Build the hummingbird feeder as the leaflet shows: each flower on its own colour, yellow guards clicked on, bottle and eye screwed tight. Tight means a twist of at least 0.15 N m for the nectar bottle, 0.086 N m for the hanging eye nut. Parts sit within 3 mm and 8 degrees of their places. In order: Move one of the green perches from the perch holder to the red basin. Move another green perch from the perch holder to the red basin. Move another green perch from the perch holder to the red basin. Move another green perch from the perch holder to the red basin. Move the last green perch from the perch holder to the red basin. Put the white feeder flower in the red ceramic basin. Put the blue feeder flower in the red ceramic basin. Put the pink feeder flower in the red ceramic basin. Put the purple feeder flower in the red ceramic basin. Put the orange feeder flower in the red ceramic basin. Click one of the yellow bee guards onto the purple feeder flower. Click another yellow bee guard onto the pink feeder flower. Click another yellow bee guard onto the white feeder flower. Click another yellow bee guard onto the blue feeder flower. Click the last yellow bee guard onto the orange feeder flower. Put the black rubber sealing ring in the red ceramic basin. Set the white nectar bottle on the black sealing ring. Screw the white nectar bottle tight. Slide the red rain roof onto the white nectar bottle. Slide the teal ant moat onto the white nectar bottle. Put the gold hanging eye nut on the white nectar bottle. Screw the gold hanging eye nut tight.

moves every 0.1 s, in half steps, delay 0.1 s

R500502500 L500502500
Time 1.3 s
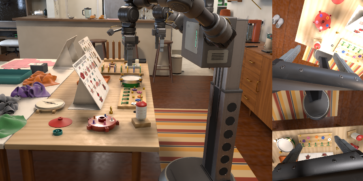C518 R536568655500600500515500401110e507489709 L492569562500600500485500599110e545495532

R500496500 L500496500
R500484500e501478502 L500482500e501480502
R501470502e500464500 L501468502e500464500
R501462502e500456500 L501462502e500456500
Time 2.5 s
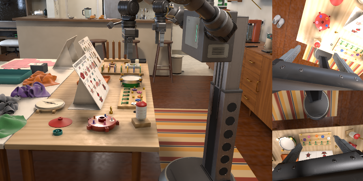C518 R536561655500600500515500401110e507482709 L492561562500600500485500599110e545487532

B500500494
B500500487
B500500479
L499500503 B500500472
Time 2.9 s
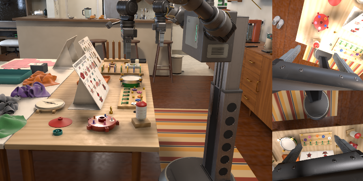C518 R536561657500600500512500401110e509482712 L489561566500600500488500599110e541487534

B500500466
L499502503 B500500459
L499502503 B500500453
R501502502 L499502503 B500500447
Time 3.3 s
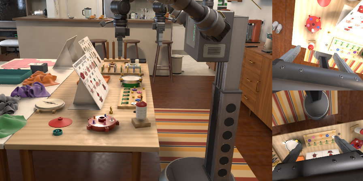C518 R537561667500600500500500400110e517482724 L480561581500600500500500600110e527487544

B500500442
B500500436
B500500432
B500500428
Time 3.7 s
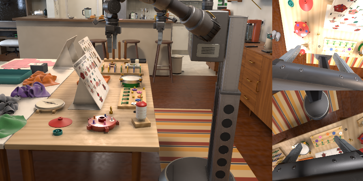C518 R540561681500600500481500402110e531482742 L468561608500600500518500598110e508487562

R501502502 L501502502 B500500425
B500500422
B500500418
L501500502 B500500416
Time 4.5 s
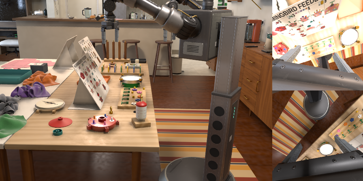C518 R561561714500600500437500422110e582482771 L463561683500600500562500578110e477487624

B500500416
B500500416
B500500418
B500500421
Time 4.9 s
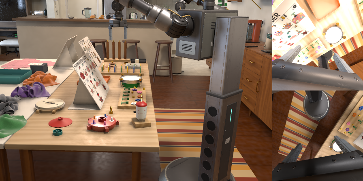C518 R578561725500600500420500440110e611482776 L475561720500600500580500560110e474487659

B500500424
B500500428
B500500433
B500500438
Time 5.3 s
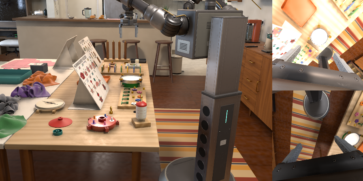C518 R594561732500600500409500458110e637482774 L492561748500600500591500542110e478487689

B500500441
L499502498 B500500447
B500500455
L498502497 B500500460
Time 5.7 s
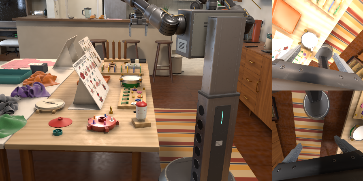C518 R606561734500600500404500474110e656482769 L509561767500600500596500527110e485487711

B500500467
R497502499 B500500474
B500500480
B499500487
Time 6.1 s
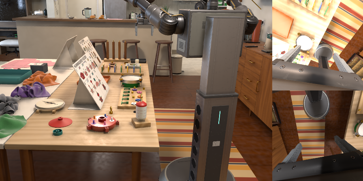C518 R613561735500600500402500482110e665482765 L518561775500600500598500519110e490487721

R499502498 L497502499 B499500494
L498502497 B496500499
B488500500
B477500500
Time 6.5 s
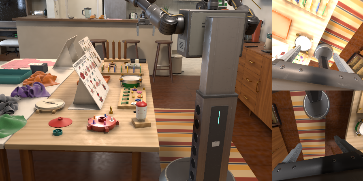C518 R614561733500600500401500483110e667482762 L519561774500600500598500517110e491487720

B467500500
B458500501
B450500500
B443500500
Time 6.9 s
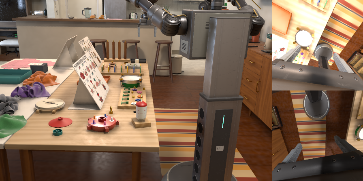C518 R617561716500600500402500483110e670482745 L522561757500600500598500518110e494487703

B436500499
B433500500
B432500499
B430500500
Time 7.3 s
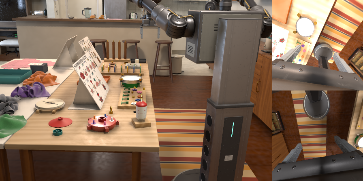C518 R622561688500600500401500483110e675482718 L527561729500600500598500518110e499487676

B431500500
B434500500
B439500499
B444500500
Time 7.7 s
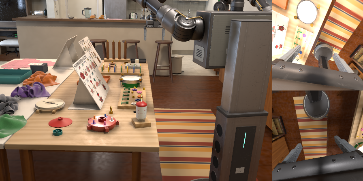C518 R627561660500600500401500483110e680482690 L533561701500600500598500517110e504487648

B452500500
B461500500
B470500500
B480500500
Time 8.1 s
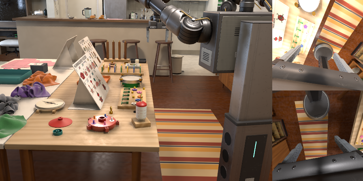C518 R630561643500600501401500483110e682482676 L535561684500600501598500517110e506487634

B491500500
B498500502
B501500507
B501500513
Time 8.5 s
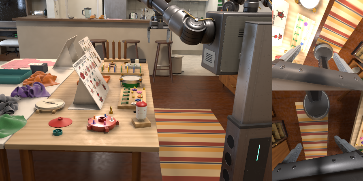C518 R630561640500600500402500483110e684482671 L536561682500600500598500518110e508488630

B500500519
B500500525
R497500499 L497500499 B500500530
B500500536
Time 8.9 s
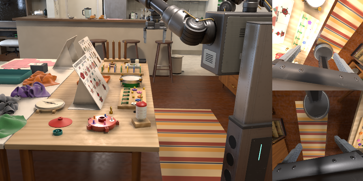C518 R624560639500600501403500475110e675482675 L527560673500600500597500525110e503488620

B500500541
L497504504 B501500546
B501500552
B500500557
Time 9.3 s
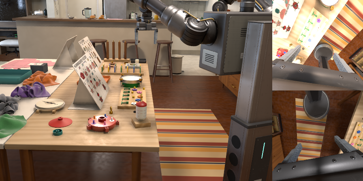C518 R613561640500600500407500463110e659482679 L512561661500600500593500538110e496487602

B500500560
L502498492 B500500563
B499500568
B499500571
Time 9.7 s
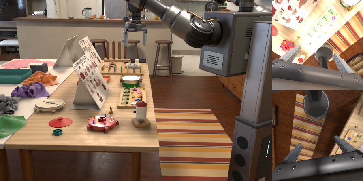C518 R599560633500600500416500446110e637482682 L496561635500600500584500554110e491487574

R499504503 B500500574
B501500577
B501500578
L502502499 B500500583
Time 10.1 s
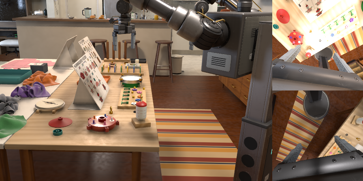C518 R584561624500600500430500428110e609482680 L483561602500600500569500572110e491487542

B500500585
B500500587
B500500587
B499500586
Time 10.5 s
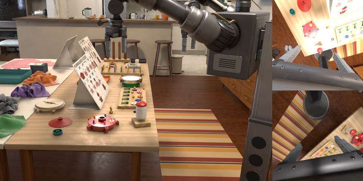C518 R569561610500600500451500413110e580482670 L477561563500600500549500587110e501487507

B500500588
B500500588
B500500588
B500500585
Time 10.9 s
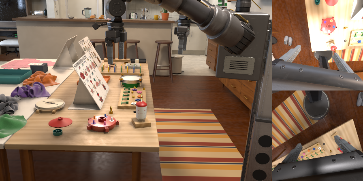C518 R559561592500600500475500403110e554482653 L482561523500600500525500597110e519487475

B500500584
B500500582
B500500581
B500500580
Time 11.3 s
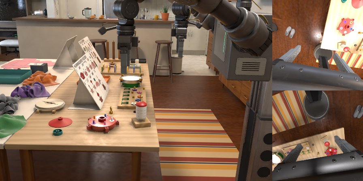C518 R553561574500600500499500400110e534482631 L496561488500600500500500600110e544487450

B500500577
B500500573
B500500568
B500500565
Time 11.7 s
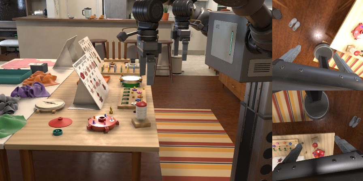C518 R551561553500600501521501402110e521481610 L514563457500600501478499598110e570487434

L510488526 B500500561
B500500557
B500500551
R501502502 B500500547
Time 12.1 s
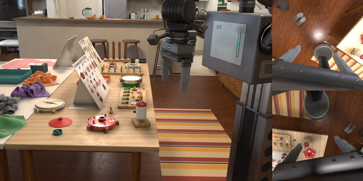C518 R555560544499600500538500407110e514481592 L535560443500600499462500593110e593486427

L495510491 B500500542
B500500537
B500500531
L503494517 B500500526
